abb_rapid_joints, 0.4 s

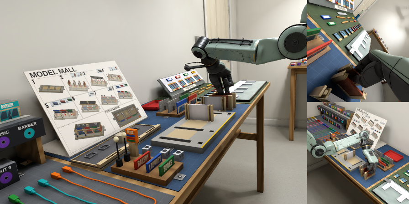R joints 32 25 73 -41 -100 66, 464 -403 58, -25 7 -97, -34 -94 2, 0, tips 19 46 149, 31 65 151, 8 67 150, -13 49 73. Torso joints 756. Base. Camera 523 670 281, 24 -95 -21, -97 -23 -10
MoveAbsJ [32.5,25.4,73.2,-41.3,-100.4,65.7], vmax, fine, tool0;
g_MoveTo 0.1;
Set_thumb [19.1,46.4,148.6];
Set_index [30.6,64.7,150.6];
Set_middle [8.2,66.6,149.5];
Set_ring [-13.4,48.6,73.4];
Set_torso [756.0];
Set_base [0.0,0.0,0.0];

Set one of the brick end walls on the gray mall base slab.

MoveAbsJ [32.4,25.6,76.6,-41.8,-103.1,63.3], vmax, fine, tool0;
g_MoveTo 0.0;
Set_thumb [21.1,60.0,144.0];
Set_index [28.8,56.7,147.6];
Set_middle [7.3,60.7,146.6];
Set_ring [-13.4,49.9,69.4];
